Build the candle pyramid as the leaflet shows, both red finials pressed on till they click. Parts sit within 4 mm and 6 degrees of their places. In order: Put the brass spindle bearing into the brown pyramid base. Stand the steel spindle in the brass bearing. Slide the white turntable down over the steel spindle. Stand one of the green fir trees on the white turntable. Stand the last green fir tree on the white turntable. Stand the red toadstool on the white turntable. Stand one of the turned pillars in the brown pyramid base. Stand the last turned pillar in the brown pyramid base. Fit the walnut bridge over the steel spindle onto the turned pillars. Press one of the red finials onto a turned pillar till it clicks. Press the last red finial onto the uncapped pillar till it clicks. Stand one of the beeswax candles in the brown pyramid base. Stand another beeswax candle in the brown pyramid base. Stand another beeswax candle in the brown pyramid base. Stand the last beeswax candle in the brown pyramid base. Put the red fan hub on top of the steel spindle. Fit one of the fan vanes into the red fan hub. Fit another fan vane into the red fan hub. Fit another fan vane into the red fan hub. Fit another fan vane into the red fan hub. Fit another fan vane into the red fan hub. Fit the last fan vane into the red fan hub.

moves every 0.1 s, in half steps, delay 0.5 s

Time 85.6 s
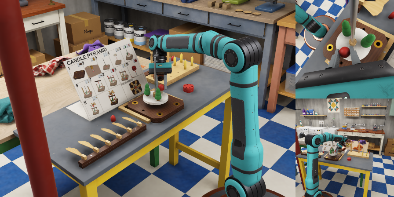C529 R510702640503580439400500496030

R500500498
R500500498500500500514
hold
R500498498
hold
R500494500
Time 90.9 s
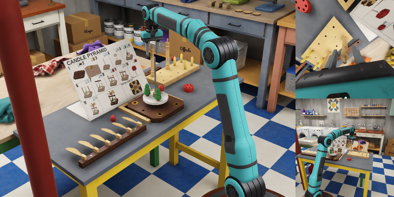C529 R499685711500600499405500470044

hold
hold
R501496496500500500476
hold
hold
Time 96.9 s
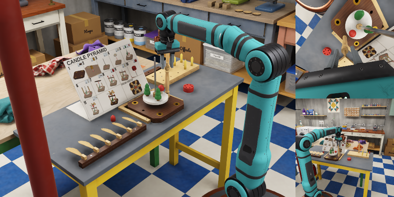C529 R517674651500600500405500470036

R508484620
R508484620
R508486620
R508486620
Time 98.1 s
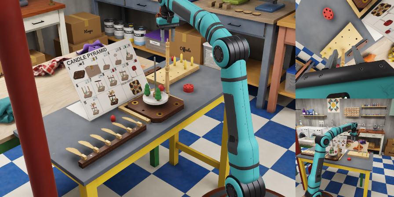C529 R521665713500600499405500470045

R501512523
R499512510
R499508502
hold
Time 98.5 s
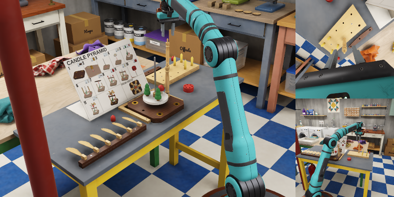C529 R522665733500600500405500470045

hold
hold
hold
hold
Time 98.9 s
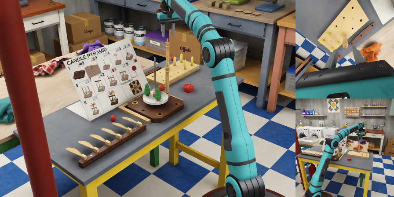C529 R522667736500600500405500470045

hold
R499496496
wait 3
R499520497
R497544497
R497564495
R499564496
R499554496
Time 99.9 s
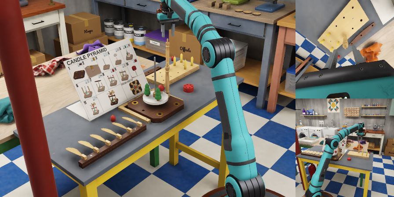C529 R522667736500600500405500470045

R501542496
R499528497
R501516496
R499506497
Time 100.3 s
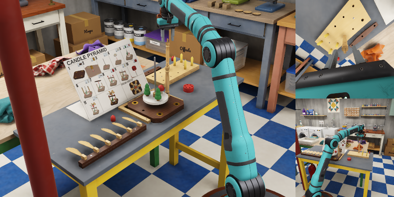C529 R521679735500600500405500470045

hold
hold
R501498498500500500460
R501498498500500500460
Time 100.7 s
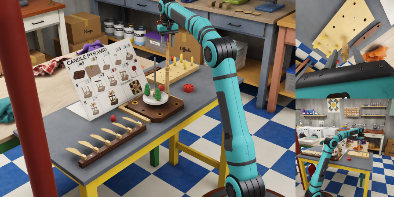C529 R521684735500600500405500470045

R501498496500500500460
R501496496500500500478
R501494496
R501476498
R499456497
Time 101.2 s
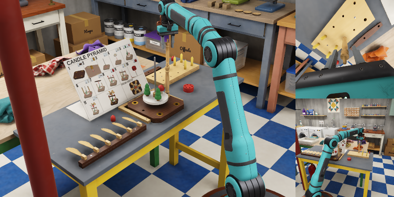C529 R521685735500600500405500470022

R499442496
R500442494
R499446485
R493450470
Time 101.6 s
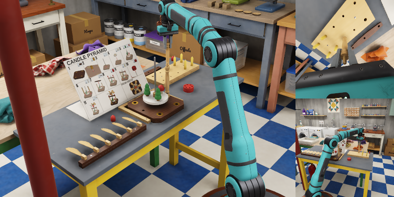C529 R521684735500600500405500470020

R484450438
R475450408
R469452387
R467454378
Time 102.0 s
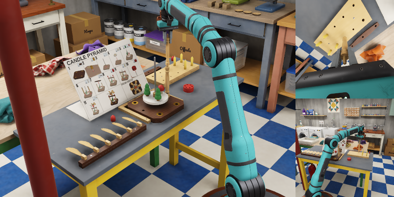C529 R521674735500600500405500470020

R467460378
R466460376
R466460376
R466460376
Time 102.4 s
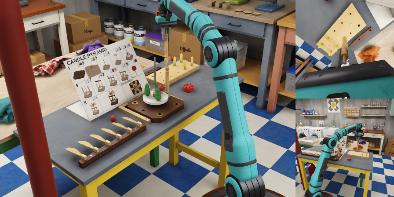C529 R518667724500600500405500470020

R468462377
R468462377
R466462376
R465460378
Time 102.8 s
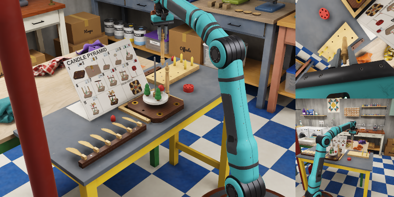C529 R512660701500600500405500470020

R465462378
R467460378
R468462377
R468462377
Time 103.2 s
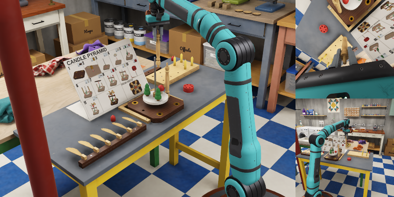C529 R505652676500600500405500470020

R466462376
R465464378
R467476380
R469496385
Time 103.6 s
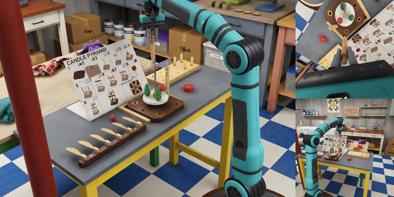C529 R499646657500600500405500470020

R475536406
R482574431
R489606463
R497618484499500502500
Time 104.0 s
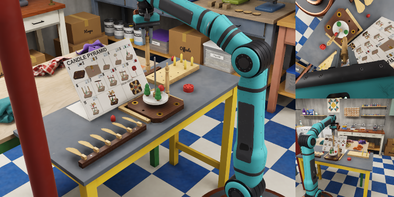C529 R493640634500600500405500470020

R501614496
R503598499
R503572499
R501548498
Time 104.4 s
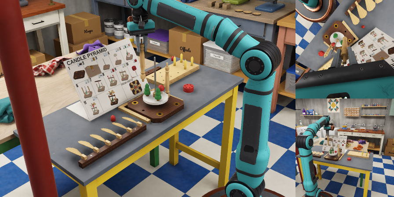C529 R488648618500600500405500470020

R503528499
R503516499
R502508501
hold
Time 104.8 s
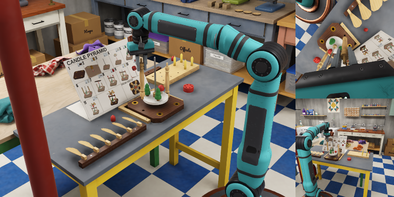C529 R488669617500600500405500470020

hold
hold
hold
hold
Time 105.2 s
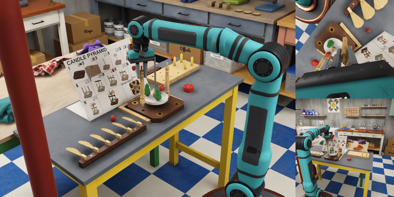C529 R488675617500600500405500470020

hold
R504498501
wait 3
R501512498
R501528496
R501532496
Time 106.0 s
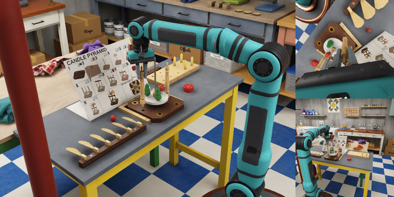C529 R488675618500600500405500470020

R503524499
R503518499500500500500
R503518499
R501518498
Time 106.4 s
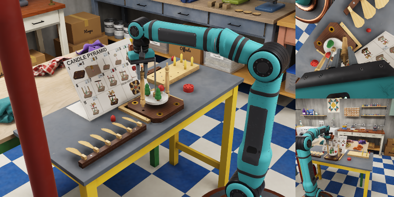C529 R488678618500600500405500470020

R503518499
R503514499
hold
hold
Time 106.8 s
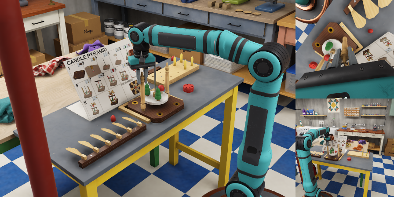C529 R488682617500600500405500470020

hold
R500500500501500498516
hold
R501500498500500500500
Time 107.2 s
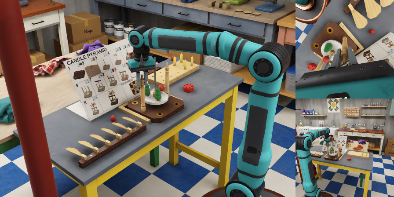C529 R488685617500600500405500470020

R503496499
R503484499
R502462501
R503440499
R503426499
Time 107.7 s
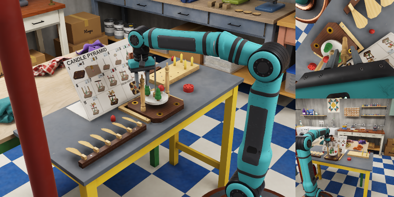C529 R488685618501600500405501470036

R503422499500502500500
R500426500500506500500
R501434503500508500500
R502442509500510500500
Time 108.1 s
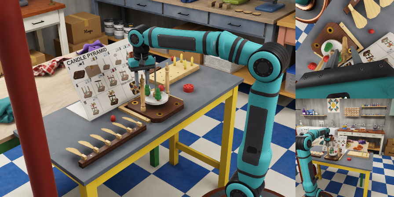C529 R488681618500600500405500470036

R503452532500514500503
R505462566498520499500
R506478600500524500505
R508498620500526500500
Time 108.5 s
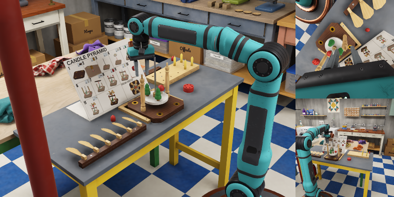C529 R488668618500600500404500472036

R508514627500524500500
R508522628500524500500
R509524629502524498504
R508524629502524498500
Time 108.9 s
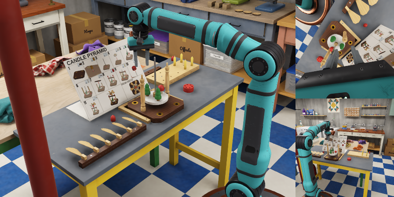C529 R488659625500600500402500482041

R507524630502522500500
R506524630502522500500
R509524630502522500505
R507524628502522500500
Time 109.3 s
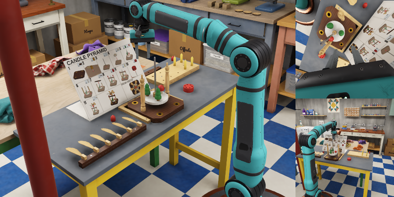C529 R489663652500600499400500499045

R506524628502522500500
R506522629502524500500
R507522629502524500504
R508524628500524500500
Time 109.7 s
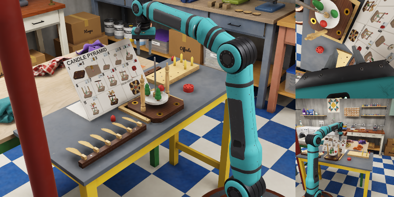C529 R490667673500600499401500512050

R506526625500522500500
R506532625500524500500
R505548614502524499504
R505570600502526499500
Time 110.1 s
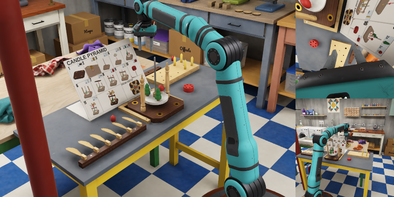C529 R491671697500600500404500527054

R503594572502526499500
R502612542502528499500
R501616518503524501500
R499608503503520501500
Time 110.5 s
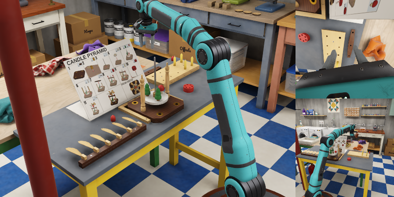C529 R492677721500600499409500541058

R500588497501516502500
R500564497500512500500
R500538497500508500500
R500522497
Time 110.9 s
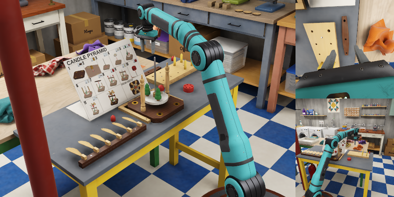C529 R493695734500600499417501556058

R500510497
hold
hold
hold
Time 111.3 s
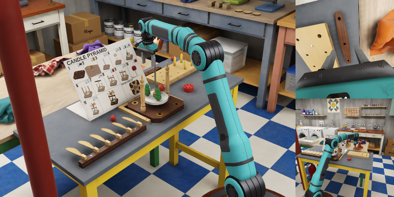C529 R493711734500600499423500564058

hold
hold
R499496496
hold
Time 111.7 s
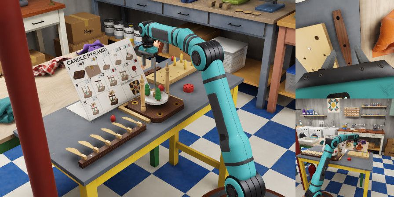C529 R493714734500600500424500564058

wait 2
R499518496
R499538496
R499548498
R499538498
R500526497
R500514497
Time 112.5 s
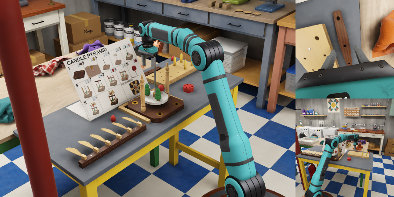C529 R493714734500600500424500564058

R500506497
hold
R500498497
R500496497500502500460
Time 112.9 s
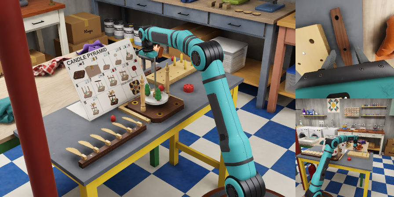C529 R493722734500600499424500564058

R500496497500502500460
R500496497500500500460
R500498497500500500465
R500494497
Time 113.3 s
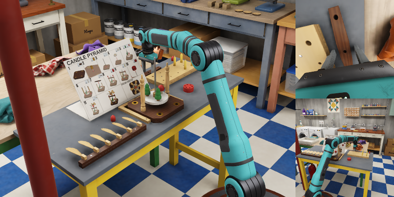C529 R493724734500600500424500564058

R500474497
R502448499
R502414499
R502388499
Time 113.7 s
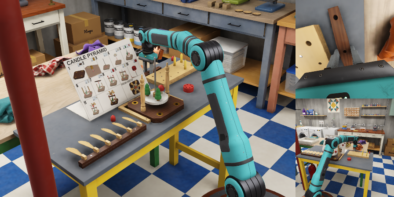C529 R493723734500600499424500565035

R500374497
R500368497
R500368497
R500368497500502500500
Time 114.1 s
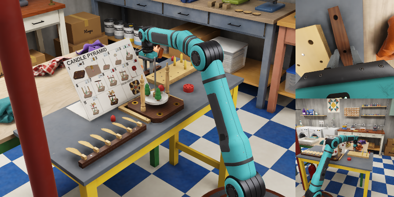C529 R493716734500600499424500565035

R500368497
R500368494
R504370486
R511376470500500500500
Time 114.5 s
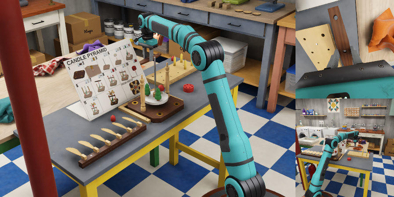C529 R493696734500600500424500565035

R522394441
R533420413
R540448391
R545470381500502500500
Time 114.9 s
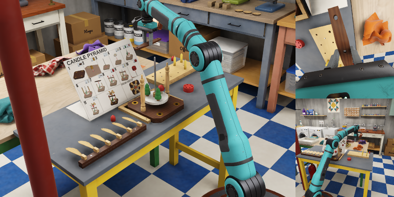C529 R493672733500600500425500566035

R546484377
R549490377
R548490377
R548490377
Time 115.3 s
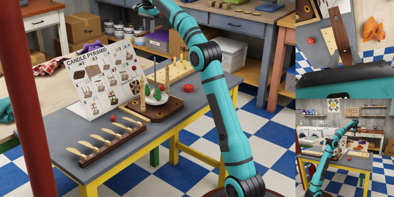C529 R497654722500600500425500566035

R545488376
R544488375
R534488373500502500500
R522488371
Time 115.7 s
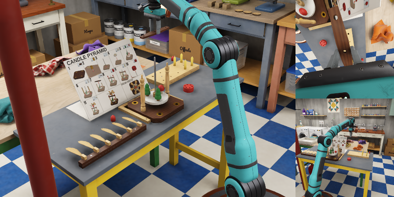C529 R506652700500600500425500567035

R501486370
R482484373
R461482376
R448482383
